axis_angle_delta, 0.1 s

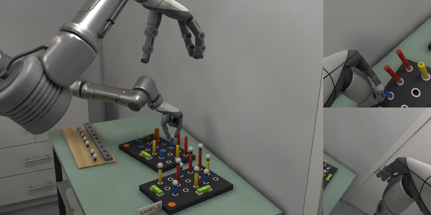R 538 -427 564, 0 0 -100, 100 0 0, 104, tips 9 -10 133, 25 112 135, 7 113 135, -11 113 131. L 813 144 77, 1 1 -100, -99 13 0, 5, tips 16 -36 134, 17 -65 135, 7 -48 67, -11 -47 60. Base. Camera 148 -1282 792, 37 86 -36, 92 -40 0

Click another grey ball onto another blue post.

right position: 0.1 0.0 0.0
left position: -0.1 -0.2 -0.1; gripper: 0.0; thumb: -0.1 -1.2 -0.4; index: 0.2 1.2 -0.4; middle: 0.0 0.0 0.0; ring: 0.0 0.0 0.0
base: 0.0 0.0 0.0
